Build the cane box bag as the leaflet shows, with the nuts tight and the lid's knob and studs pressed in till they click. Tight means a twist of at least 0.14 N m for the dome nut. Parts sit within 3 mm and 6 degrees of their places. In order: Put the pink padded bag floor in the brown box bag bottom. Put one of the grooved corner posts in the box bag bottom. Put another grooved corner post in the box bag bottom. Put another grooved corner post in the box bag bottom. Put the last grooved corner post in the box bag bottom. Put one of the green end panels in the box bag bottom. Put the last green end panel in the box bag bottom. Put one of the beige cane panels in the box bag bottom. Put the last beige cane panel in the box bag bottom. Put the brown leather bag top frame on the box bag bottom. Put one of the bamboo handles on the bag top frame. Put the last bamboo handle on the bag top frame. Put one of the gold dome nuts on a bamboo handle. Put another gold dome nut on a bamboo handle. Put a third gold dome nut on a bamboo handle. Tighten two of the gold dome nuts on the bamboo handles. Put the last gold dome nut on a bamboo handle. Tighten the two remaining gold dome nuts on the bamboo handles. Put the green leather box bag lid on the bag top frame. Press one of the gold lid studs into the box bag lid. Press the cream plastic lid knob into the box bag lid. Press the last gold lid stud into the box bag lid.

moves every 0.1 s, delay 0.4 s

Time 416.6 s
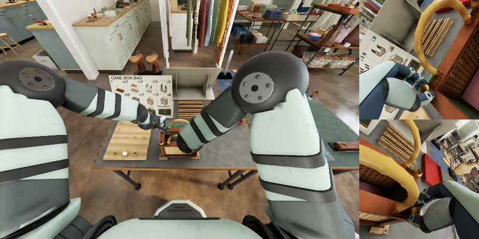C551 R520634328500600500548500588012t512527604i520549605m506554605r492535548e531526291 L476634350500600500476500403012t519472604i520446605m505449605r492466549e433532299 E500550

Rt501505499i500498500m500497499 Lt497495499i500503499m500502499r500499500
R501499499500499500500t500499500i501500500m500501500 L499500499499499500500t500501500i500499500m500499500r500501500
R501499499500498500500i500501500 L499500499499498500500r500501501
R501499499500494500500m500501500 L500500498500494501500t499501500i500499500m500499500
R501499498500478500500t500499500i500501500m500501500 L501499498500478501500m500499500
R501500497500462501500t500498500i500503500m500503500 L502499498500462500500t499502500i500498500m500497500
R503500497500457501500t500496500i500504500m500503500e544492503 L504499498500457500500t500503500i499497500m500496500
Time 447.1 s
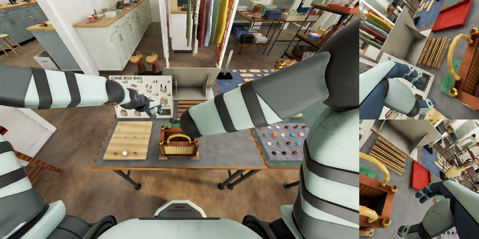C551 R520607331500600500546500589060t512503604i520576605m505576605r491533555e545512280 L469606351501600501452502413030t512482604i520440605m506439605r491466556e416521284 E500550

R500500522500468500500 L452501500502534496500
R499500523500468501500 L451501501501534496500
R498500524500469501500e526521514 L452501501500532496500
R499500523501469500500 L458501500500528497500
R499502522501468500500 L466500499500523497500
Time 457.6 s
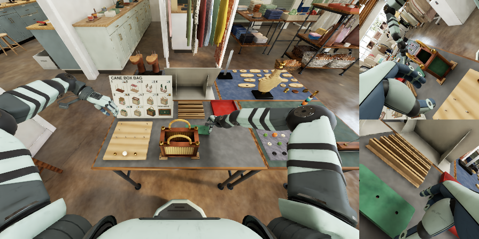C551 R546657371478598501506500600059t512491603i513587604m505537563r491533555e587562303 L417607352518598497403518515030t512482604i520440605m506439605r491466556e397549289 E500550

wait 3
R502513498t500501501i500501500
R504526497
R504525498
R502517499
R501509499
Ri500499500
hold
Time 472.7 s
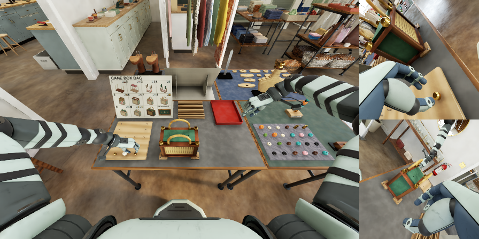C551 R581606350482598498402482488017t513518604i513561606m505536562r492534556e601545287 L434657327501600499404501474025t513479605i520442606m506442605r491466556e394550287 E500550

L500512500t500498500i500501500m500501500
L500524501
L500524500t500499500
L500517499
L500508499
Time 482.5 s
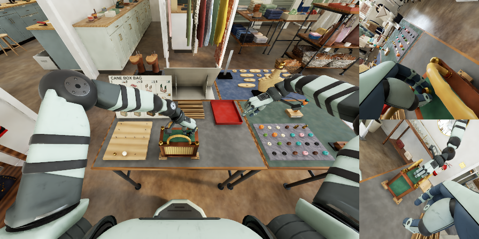C551 R580606350482598498402482488017t513518604i513561606m505536562r492534556e601545286 L510630338500600500400500499008t512473605i520452605m505452605r491464547e441539304 E500550

Lt502488496i498507497m499505497
L499501499
L499502498t502487496r500500499
L499503498t502484495i498509496m500506497
L499503499t503480493i498511495m500508496
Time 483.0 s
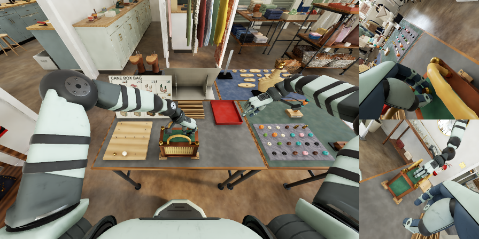C551 R580606350482598498402482488017t513518604i513561606m505536562r492534556e601545286 L511630338500600500400500499009t512473605i521452606m506452605r491464547e442539304 E500550

L499502499
L499502499
L499502499t503480493
L499502499
hold
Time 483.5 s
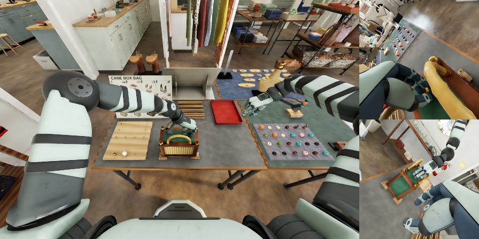C551 R580606350482598498402482488017t513518604i513561606m505536562r492534556e601545286 L511631338500600500400500499008t512473605i521452605m505452604r491464547e442540305 E500550

L499502498
hold
hold
Lt504482494m500507497
L499504498
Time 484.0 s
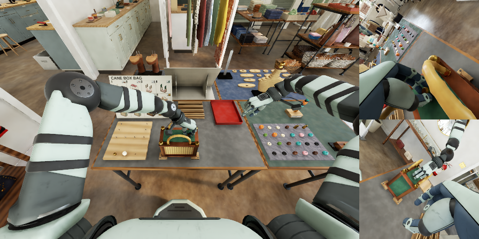C551 R580606350482598498402482488017t513518604i513561606m505536562r492534556e601545287 L511632339500600500400500498007t512472605i521453605m505452604r491464547e442540305 E500550

hold
L499506498
Li496510496
L499508498
Lt504483494
L499500500500500500500t502482493i498508497
L499500499
hold
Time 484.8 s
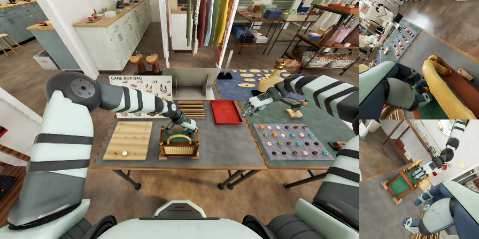C551 R581606350483598498402482488017t513518604i513561606m505536562r492534556e601545287 L511632339500600501400500498007t513472605i521452605m505453605r491464547e443540306 E500550

hold
hold
hold
L499500498t501485495i498508497m500506497
L499500497499500500500t500494498i499503499m500502499
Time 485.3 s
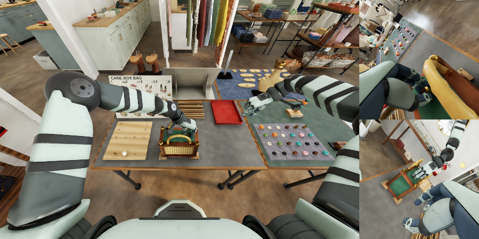C551 R580606350482598498402482488017t513518604i513561606m505536562r492534556e601545287 L511632339499600501400499498007t513472604i520451605m505453605r491464547e442540305 E500550

Lt500501500i500499500m500499500
L498500498
Lt500501500i500499500m500499500
Li500499500m500499500
Lt500502500i500498500m500497500
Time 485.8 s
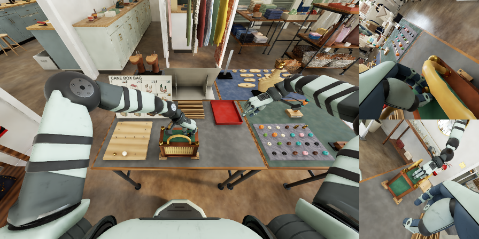C551 R580606350482598498402482488017t513518604i513561606m505536562r492534556e601545286 L511632338500600500400500498008t513472604i520451605m505452605r491464547e442540305 E500550

Lt500506500i500493500m500492500r500501502
Li500492500m500491500r500501504
Lt500505500i499492500m500495500r500501504
Lt500503500r500501505
Lt500501500r500501505
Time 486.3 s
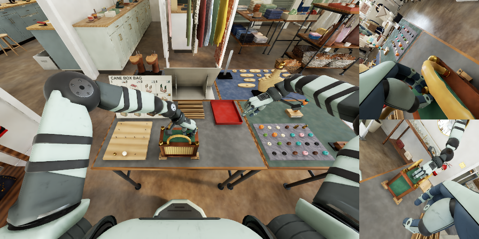C551 R580606350482598498402482488017t513518604i513561606m505536562r492534556e601545286 L511632338500600500400500498013t513475604i520449605m505449605r491464547e442540305 E500550

Lt500499500i500497500r500501505
Lt500497500i500499500
Lt501491498i500503499m500503499r500500501
Lt501484496i500508499m500506498r500500497
Lt502481494i499510498m500508497r500500497
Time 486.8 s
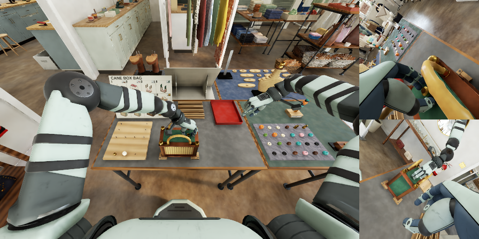C551 R580606350482598498402482488017t513518604i513561606m505536562r492534556e601545286 L511632338500600500400500498025t512480604i519441605m505443605r491466553e442540305 E500550

L499499499t501487496i500507499m500506498
Lt500495499i500502500m500502500r500500498
Lt500501501i500499501m500499501r500500498
Li499500500r500500499
L500499499t500499499m500500499r500500501
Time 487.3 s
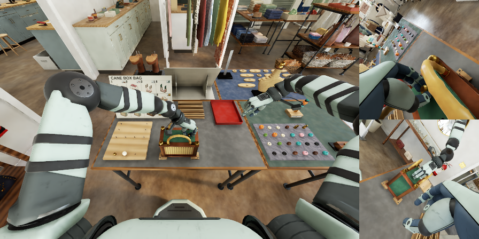C551 R580606350482598498402482488017t513518604i513561606m505536562r492534556e601545286 L510632338499600500400499498009t513469602i519446604m505448603r491466553e442540305 E500550

Lt500499499i500500499m500500499
Lt500499499i500499499m500499499
L499499499t500500499i500498500
Li500498500m500498500
hold
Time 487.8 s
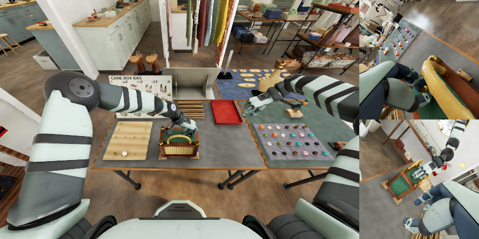C551 R580606350482598498402482488017t513518604i513561606m505536562r492534556e601545286 L511632338499600500400499498012t513471603i519446605m505447604r491466552e442540305 E500550

Lt501500500i500501500
Li500501500
hold
hold
L499499499t500499500
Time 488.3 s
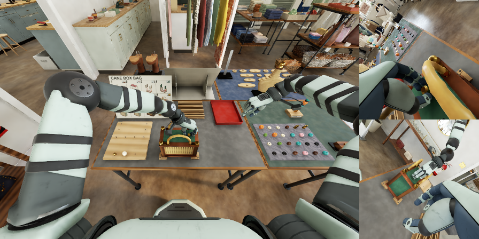C551 R580606350482598498402482488017t513518604i513561606m505536562r492534556e601545286 L511632338499600500400499498015t513472602i519444604m505445603r491466553e442540305 E500550

L499498499
hold
hold
L499498498t499500500
L499496497
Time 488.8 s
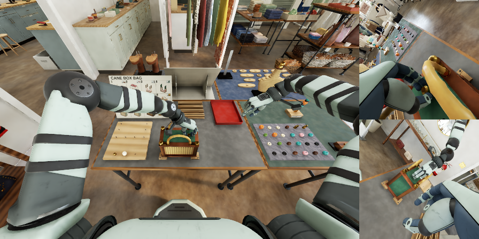C551 R580606350482598498402482488017t513518604i513561606m505536562r492534556e601545286 L511632338499600500400499498015t514472603i519445604m505445603r491466553e442540305 E500550

L499494498
L499494499t499506502i501498501m500498502r500500503
L498494499i501499501
L498495499
L499497499
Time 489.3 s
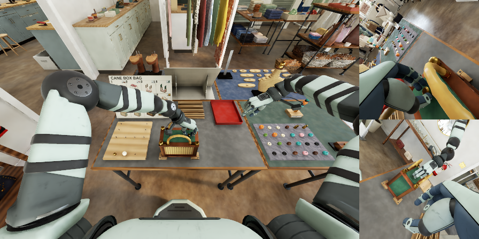C551 R580606350482598498402482488017t513518604i513561606m505536562r492534556e601545286 L511631338499600500400499498014t513472603i519445604m505445603r491466553e442539304 E500550

hold
Lt500497500i500501500m500501500
L499499499t500494500i500504500m500505500
L499498499
Lt500495500i500504500m500505500
Lt500495500i500504500m500505500
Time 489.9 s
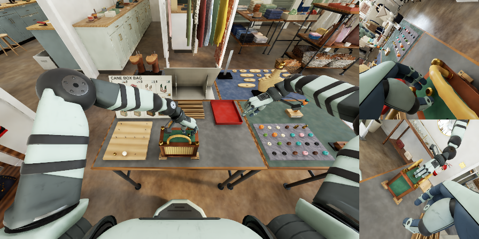C551 R580606350482598498402482488017t513518604i513561606m505536562r492534556e601545286 L510628338499600500400499498022t512478605i520444605m505443605r491466555e441538304 E500550

Lt500495500i500504500m500505500
Lt500495500i500504500m500505500
Lt500495500i500505500m500505500
Lt500495500i500505500m500505500
Li500505500m500505500
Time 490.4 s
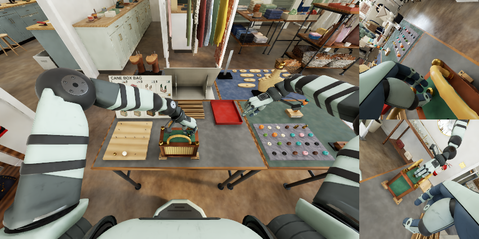C551 R580606350482598498402482488017t513518604i513561606m505536562r492534556e601545286 L510628338499600500400499498008t512470605i520449605m505450605r491466555e441538304 E500550

Lm500501500
Lt501492497i499503499m500503498r500500499
Lt501488495i498505498m499506497r500500498
Lt501486495i498505498m499507497r500500497
Lt500496499i500502499m500503499
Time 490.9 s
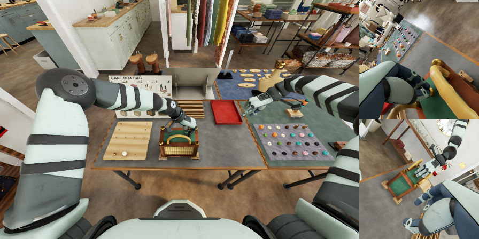C551 R580606350482598498402482488017t513518604i513561606m505536562r492534556e601545286 L510628338499600500400499498000t513465605i520455606m505456606r491466555e441538303 E500550

Lr500500498
Lr500500498
Lr500499498
hold
Lr500499500
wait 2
Lt500496498m499502499
hold
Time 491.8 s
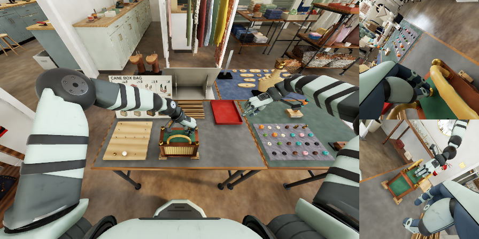C551 R580606350482598498402482488017t513518604i513561606m505536562r492534556e601545286 L510628338499600500400499498000t513463605i520456605m506457605r491465551e441538303 E500550

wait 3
L500500498
L500501498
L499502499
L499502499
L499502499
L499502499
L499502499
L499503498t500495499
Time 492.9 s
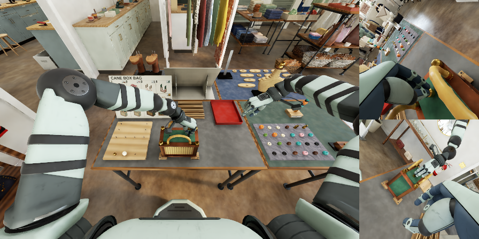C551 R580606350482598498402482488017t513518604i513561606m505536562r492534556e601545286 L511629338499600500400499498000t513463604i520456605m505457605r491465551e442538304 E500550

hold
L498504499t501492498i499503499m500502499
hold
L498505499
Lm500503499
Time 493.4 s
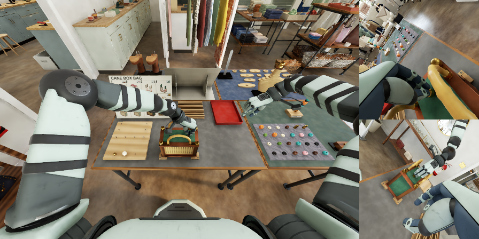C551 R580606350482598498402482488017t513518604i513561606m505536562r492534556e601545287 L511630338500600500400500498000t513463604i520456605m505458604r491465551e442539304 E500550

L499500500500500500500
L499500499
hold
hold
hold
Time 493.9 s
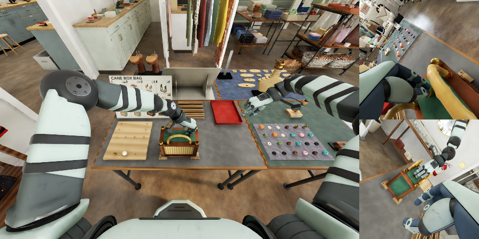C551 R580606350482598498402482488017t513518604i513561606m505536562r492534556e601545287 L511630339500600500400500499000t513462605i520456605m505458604r491465551e442539305 E500550

hold
L486491500
L472483501t500498499i500499500m500498500r500501501
L457485501t500510501i500490501m500489501r500501503
L445493500t500518500i501484501m500486500r500501504
L440497500499500500500i500486500m500484500
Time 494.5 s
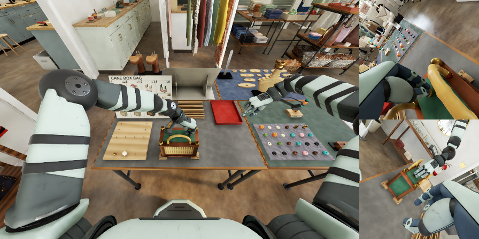C551 R580606350482598498402482488017t513518604i513561606m505536562r492534556e601545286 L510629338500600500400500499000t513462605i520456605m505458605r491465551e442538304 E500550

L440498500t500514500i499490500m500489500
L441498500i499495499
L441499498t500504500
L443505493500497500500e468503484
L446514490500494500500e469507486
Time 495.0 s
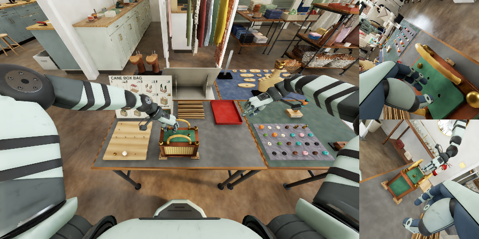C551 R580606350483598498402482488017t513518604i513561606m505536562r492534556e601545286 L484624339500600500400500498023t513477605i521442606m505442605r491466555e426533298 E500550

L449524488500493501500e474512490
L452532487500493501500
L454535488500493500500
L454535488500493500500
L454535487500493501500
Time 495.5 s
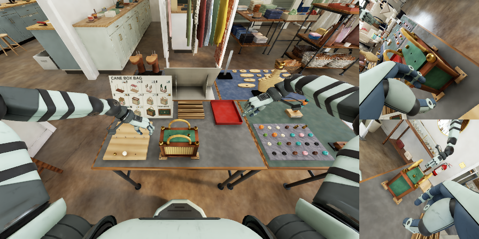C551 R581607350482598498402482488017t513518604i513561606m505536562r492534556e601545287 L453628337501600500400501492032t513482605i520438605m505438605r491466555e408533289 E500550

L456533487500494501500
L463528489500495500500
L472521491500496500500
L485511495500497501500
L496503498
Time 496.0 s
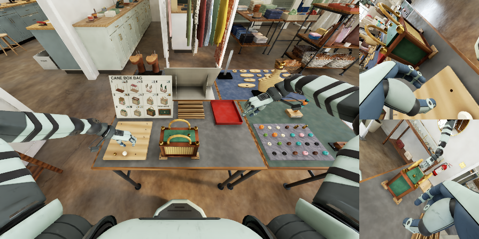C551 R581606350483598498402482488017t513518604i513561606m505536562r492534556e601545287 L428647330500600500402500479032t513482605i520438605m505438605r491466555e395543284 E500550

L500499499500500500500
L501499499
hold
hold
hold
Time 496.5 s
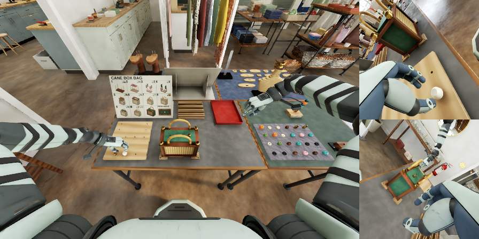C551 R581606350483598498402482488017t513518604i513561606m505536562r492534556e601545287 L418655328500600500403500474032t513482605i520438605m505438605r491466555e391550283 E500550

hold
L501499500
hold
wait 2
L501511497t500499500i500502501m500501500
L501522497
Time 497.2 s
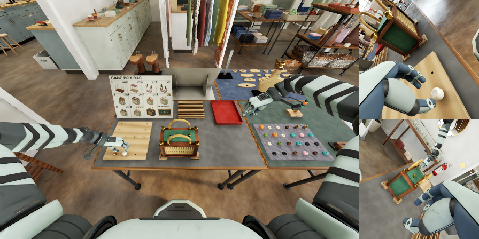C551 R581606350483598498402482488017t513518604i513561606m505536562r492534556e601545287 L418655328500600500403500474032t513482605i520438605m505438605r491466555e390550283 E500550

L500522498i500502500
L500516499
L500508499
L501502499
hold
Lt500497500i500502500m500502500
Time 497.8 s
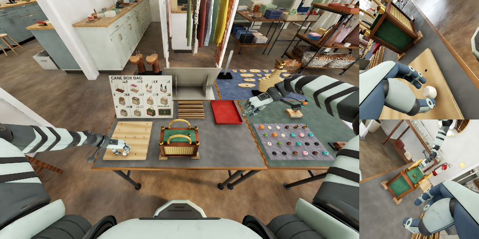C551 R581606350483598498402482488017t513518604i513561606m505536562r492534556e601545287 L418662328500600500403500474030t513482605i520440606m505439605r491466555e391556285 E500550

Lt500494500i500505500m500505500
Lm500505500
Lt499495500i500505500m500505500
Lt499495500i500505500m500505500
Lt500495498i500502499m500502499
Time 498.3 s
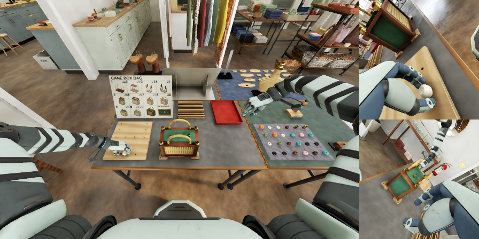C551 R581606350483598498402482488017t513518604i513561606m505536562r492534556e601545287 L419665328500600500403500474028t513481605i520441605m505440605r491466555e391557286 E500550

Lt501488496i499505498m500505497r500500498
Lt502481493i499507497m500508496
Lt502481493i499509497r500500497
Lm500509497
Lr500500498
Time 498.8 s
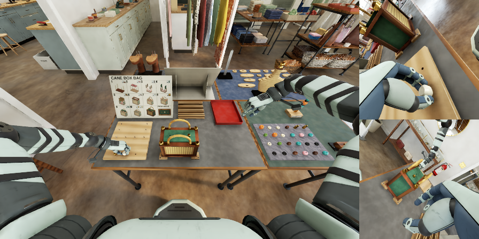C551 R581606350483598498402482488017t513518604i513561606m505536562r492534556e601545287 L419664328500600500403500474018t512476605i520446606m505446606r491466555e391557286 E500550

Li498509497r500500498
Lr500500498
hold
L500499499t502483494r500499498
L500498499
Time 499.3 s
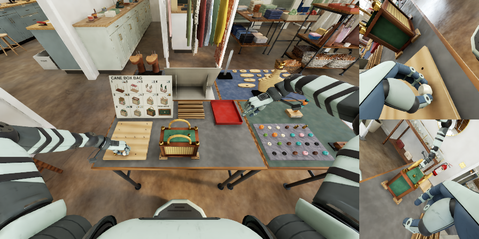C551 R581606350483598498402482488017t513518604i513561606m505536562r492534556e601545287 L419665328500600500403500474015t513473604i521446605m505446605r491466552e391557286 E500550

L500496499
L500496499r500499498
L500495499
L500494499
L500492499
L502490499
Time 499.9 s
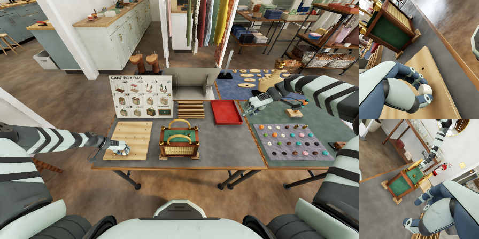C551 R581606350483598498402482488017t513518604i513561606m505536562r492534556e601545287 L419664328500600500403500474015t513474604i520446605m505446605r491465549e391557286 E500550

L511482501500501500500
L522474505500503500500e507483500
L534468508500506500500
L542465510500507500500
L546463511500507500500
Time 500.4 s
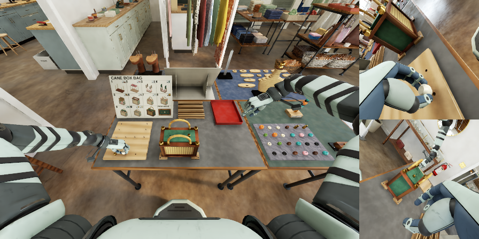C551 R581606350483598498402482488017t513518604i513561606m505536562r492534556e601545287 L419660328500600500403500474015t513474604i520446605m505446605r491464547e391554285 E500550

L547463511500507500500
L546463511500507500500
L546464511500507499500
L547466510500507499500
L549469509500506500500
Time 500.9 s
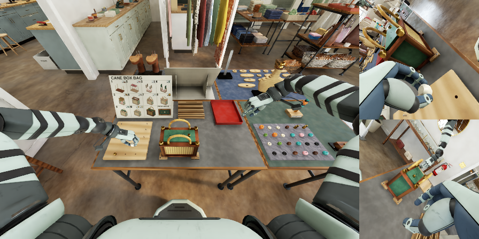C551 R581606350483598498402482488017t513518604i513561606m505536562r492534556e601545287 L437643333500600500401500484015t513474604i520446605m505446605r491464547e399542287 E500550

L553480505500504500500
L556492501e527502516
L558500499
L556504498
L546507498
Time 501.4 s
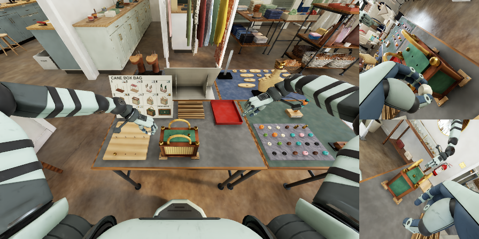C551 R581606350483598498402482488017t513518604i513561606m505536562r492534556e601545286 L464625338500600500400499497015t513474604i520446605m505446605r491464547e413532291 E500550

L533509498
L517506498
L504501499501500499500t503483494m499509496r500499500
hold
hold
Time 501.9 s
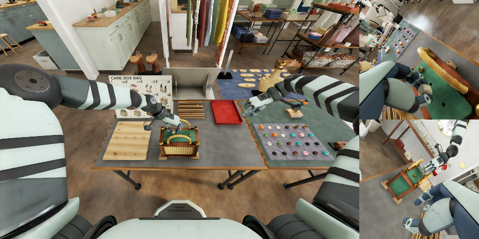C551 R580606350482598498402482488017t513518604i513561606m505536562r492534556e601545286 L493625339499600499400499499015t513474604i520446605m505446605r491464547e430534299 E500550

hold
hold
hold
hold
L497500498
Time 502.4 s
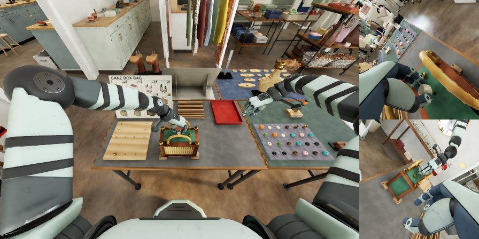C551 R580606350483598498402482488017t513518604i513561606m505536562r492534556e601545286 L498626339500600500400500499015t514474604i520446605m505446605r491464547e433535301 E500550

hold
L498499499
hold
Lt500483494i499510497
hold
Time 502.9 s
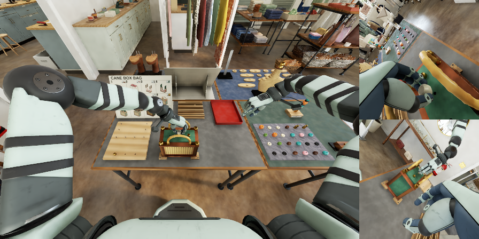C551 R580606350482598498402482488017t513518604i513561606m505536562r492534556e601545286 L498626338500600500400500499015t514474604i520446605m505447605r491463547e432535301 E500550

L500501498
L500502498
L500503498
L499503499
hold
L499500499
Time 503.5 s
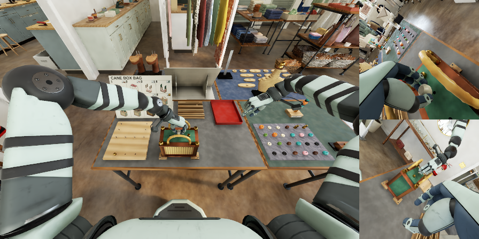C551 R580606350482598498402482488017t513518604i513561606m505536562r492534556e601545286 L498626338500600500400500499015t514474604i521446605m505446605r491463547e432535301 E500550

hold
hold
L500500499
L500501499
hold
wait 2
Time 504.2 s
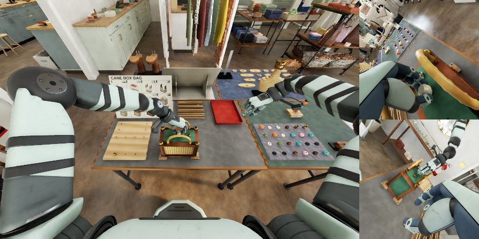C551 R580606350482598498402482488017t513518604i513561606m505536562r492534556e601545286 L498628338500600500400500499015t514474604i521446605m505446605r491463547e433536301 E500550

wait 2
L499500498
L499501498
L499502499
L499502499
L499503499
L499503499
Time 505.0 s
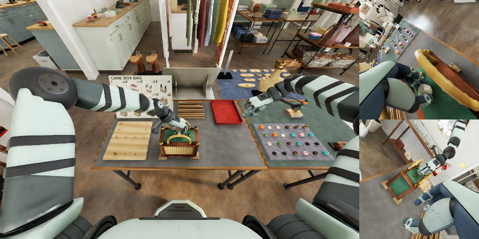C551 R580606350482598498402482488017t513518604i513561606m505536562r492534556e601545286 L498629338500600500400500499015t514474604i521446605m505446605r491463547e433536302 E500550

L499502499
L499502498
L499502498
L499502499
L499502499
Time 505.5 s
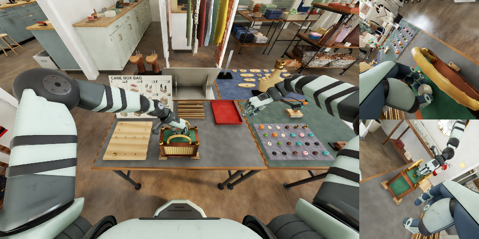C551 R580606350482598498402482488017t513518604i513561606m505536562r492534556e601545286 L498630338500600500400500499015t514474604i521446605m505446605r491463547e433537302 E500550

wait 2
Lt500491498i499505499m500504499
L499501499t500499500i500500501m500501500
L499500499t500501500i500499500m500499500
hold
Lt500500499i500499499m500499499
Lt500501500i500499500m500499500
Lt500504500i500495500m500495500
Lt500504500
